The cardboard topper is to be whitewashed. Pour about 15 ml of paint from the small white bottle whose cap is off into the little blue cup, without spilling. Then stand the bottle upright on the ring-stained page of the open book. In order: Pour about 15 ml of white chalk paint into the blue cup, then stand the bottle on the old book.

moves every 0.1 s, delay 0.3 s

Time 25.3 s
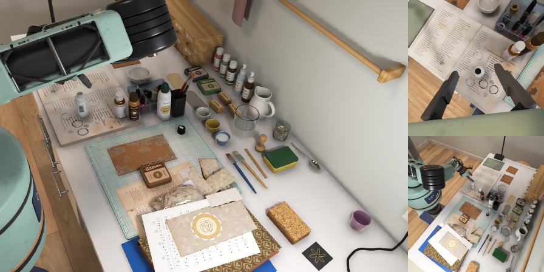C544 R426684486516584552596500471070e484586409

hold
hold
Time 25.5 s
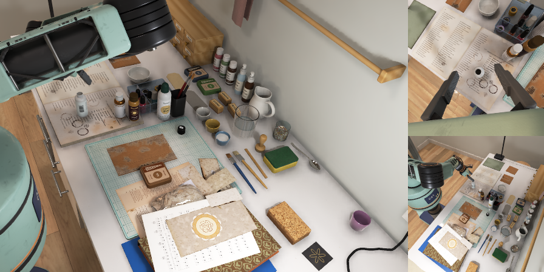C544 R427682487516584552596500471070e483583408

hold
hold
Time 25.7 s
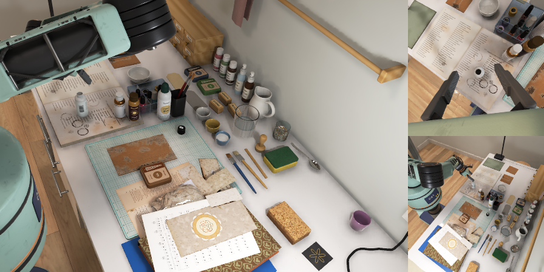C544 R426682487516584552596500471070e483582408

hold
hold
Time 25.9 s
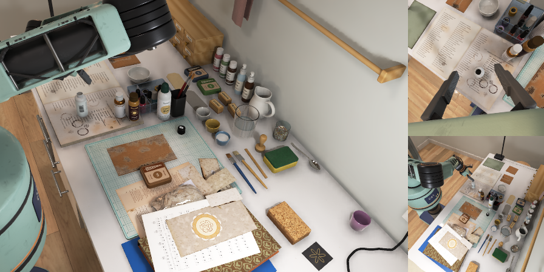C544 R426682487516584552596500471070e483583408

hold
hold
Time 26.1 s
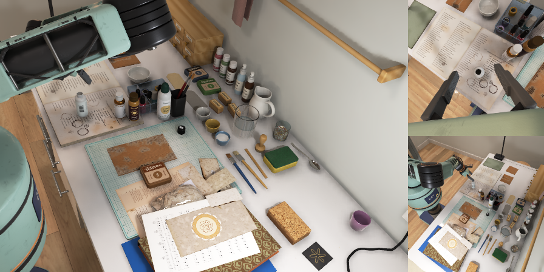C544 R426682487516584552596500471070e483583408

hold
hold
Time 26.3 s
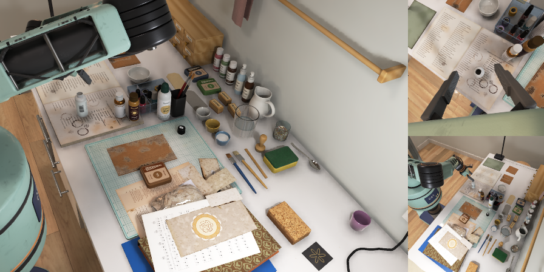C544 R426682487516584552596500471070e483583408

hold
hold
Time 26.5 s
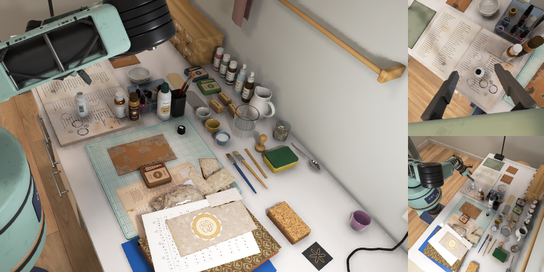C544 R426682487516584552596500471070e483583408

hold
hold
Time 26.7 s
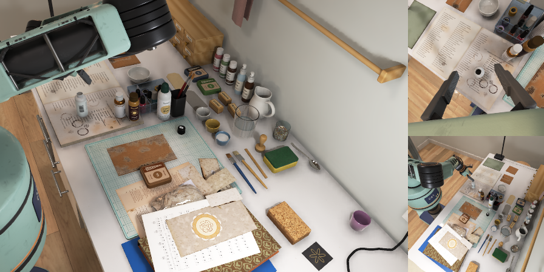C544 R426682487516584552596500471070e483583408

hold
hold
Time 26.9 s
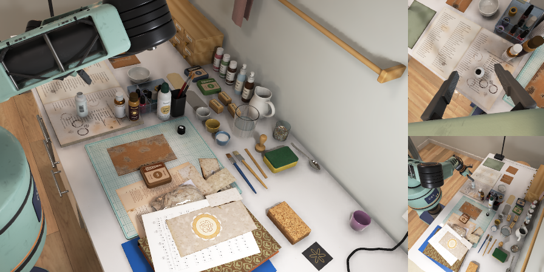C544 R426682487516584552596500471070e483583408

hold
hold
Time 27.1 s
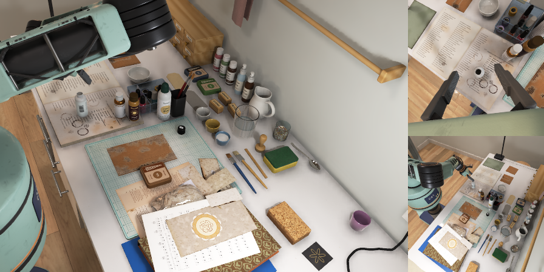C544 R426682487516584552596500471070e483583408

hold
hold
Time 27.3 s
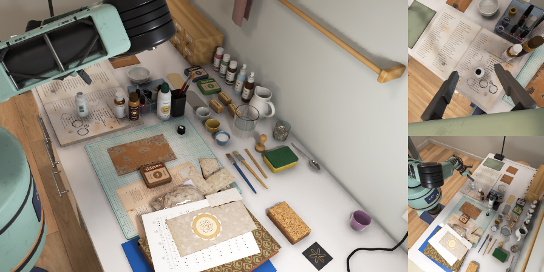C544 R426682487516584552596500471070e483583408

done
